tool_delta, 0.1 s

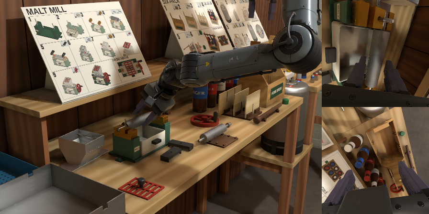R 450 158 1846, -3 100 0, 65 2 -76, 94. L -59 422 1219, -52 76 38, -61 -65 45, 39. Base. Camera 1332, 0 30 95, 100 0 0

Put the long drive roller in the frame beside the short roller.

R500500500 L477497469506500501500 B500500500
